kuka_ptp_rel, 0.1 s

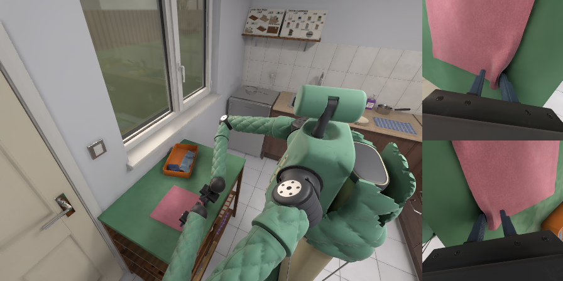R joints 73 21 -111 125 37 -88 25, 523 59 828, 43 -1 -90, 90 -3 43, 32. L joints 57 66 -95 136 28 -71 -9, 531 264 827, 43 -1 -90, -90 2 -43, 33. Torso joints 752. Base. Camera 178 721 1824, 34 -74 -58, -90 -43 2

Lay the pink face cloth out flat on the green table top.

R: GRIP(48.4)
L: GRIP(48.6)
